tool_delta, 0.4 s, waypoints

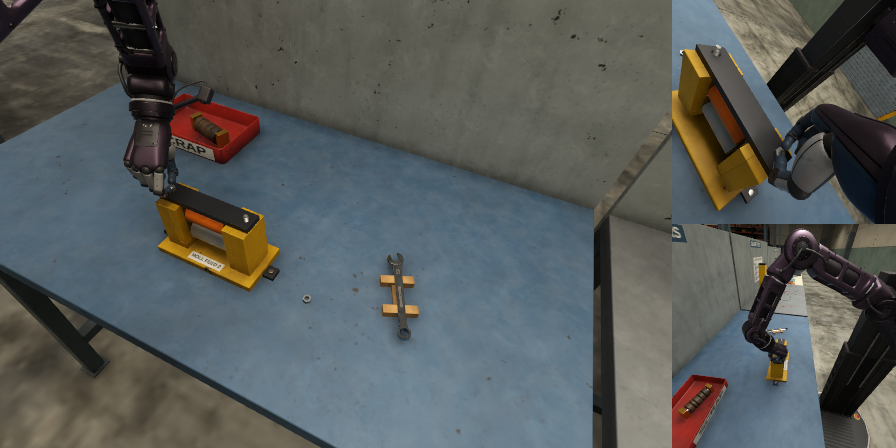R -258 450 494, 0 100 0, -3 0 -100, 3, tips 15 28 90, 15 49 92, 6 37 56, -8 34 50, -18 33 45. Base. Camera 573, 4 72 69, 100 -5 0

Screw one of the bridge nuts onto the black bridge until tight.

R500498502500500609497t500506498i501494497m500500497r500501497l500501498 B500500500
